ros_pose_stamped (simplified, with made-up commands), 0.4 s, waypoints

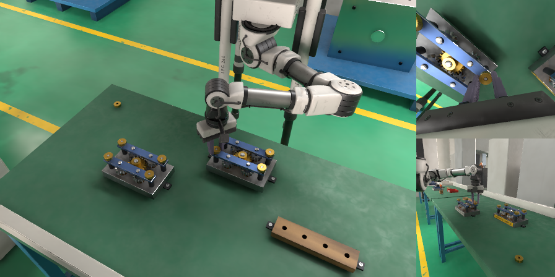R 600 -41 93, 0 0 -100, 71 -71 0, 26. Base. Camera 1276 162 887, -65 -22 -73, -31 95 -1
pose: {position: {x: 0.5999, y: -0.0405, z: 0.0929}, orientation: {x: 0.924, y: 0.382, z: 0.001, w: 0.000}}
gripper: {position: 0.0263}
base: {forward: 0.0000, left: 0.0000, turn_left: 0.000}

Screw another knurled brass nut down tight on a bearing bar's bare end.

pose: {position: {x: 0.6000, y: -0.0406, z: 0.0939}, orientation: {x: 0.998, y: -0.063, z: 0.001, w: 0.000}}
gripper: {position: 0.0164}
